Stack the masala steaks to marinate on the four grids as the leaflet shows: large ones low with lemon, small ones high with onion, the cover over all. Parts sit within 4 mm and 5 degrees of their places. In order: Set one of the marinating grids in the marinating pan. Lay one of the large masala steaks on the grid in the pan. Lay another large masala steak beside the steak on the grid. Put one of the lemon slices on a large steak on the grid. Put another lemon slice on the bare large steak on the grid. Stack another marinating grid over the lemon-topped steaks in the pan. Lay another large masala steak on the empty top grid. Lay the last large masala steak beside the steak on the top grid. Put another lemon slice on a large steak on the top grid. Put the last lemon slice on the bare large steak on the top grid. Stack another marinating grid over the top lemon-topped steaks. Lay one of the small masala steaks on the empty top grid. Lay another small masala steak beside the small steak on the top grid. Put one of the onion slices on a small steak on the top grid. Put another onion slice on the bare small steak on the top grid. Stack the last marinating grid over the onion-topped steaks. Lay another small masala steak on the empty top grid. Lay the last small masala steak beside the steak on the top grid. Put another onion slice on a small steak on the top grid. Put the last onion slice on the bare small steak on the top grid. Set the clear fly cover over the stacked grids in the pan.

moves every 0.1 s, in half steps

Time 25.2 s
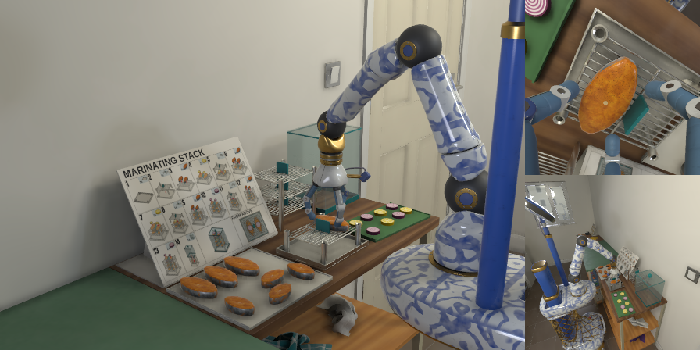C518 R544652643499600500433500426078t500452647i541523647m460523646e586538596

R484446444500522500500
R463472426500528500500
R441500418500528500500
R423514423498528499500
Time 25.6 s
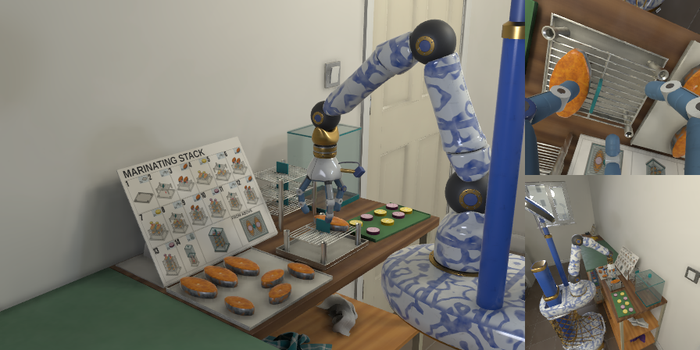C518 R537645629499600501421500439078t500452647i541523647m460523646e590535589

R416516429498528499500e447518480
R413516436500528500500e440522477
R410514437499528502500
R407514438499528502500
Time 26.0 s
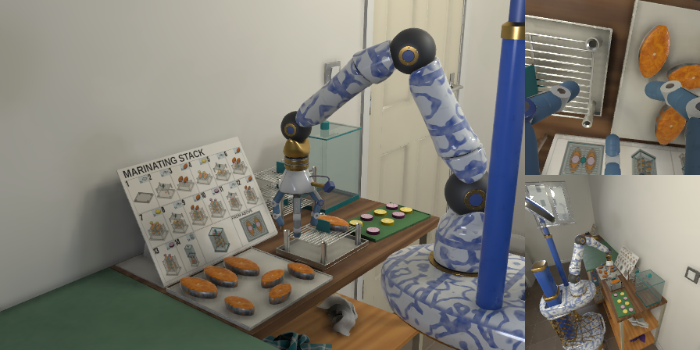C518 R520648616500600501411501455078t500452647i541523647m460523646e578540585

R407516438499528502500
R409516439499528502500
R408514441499528502500
R408514441499528502500
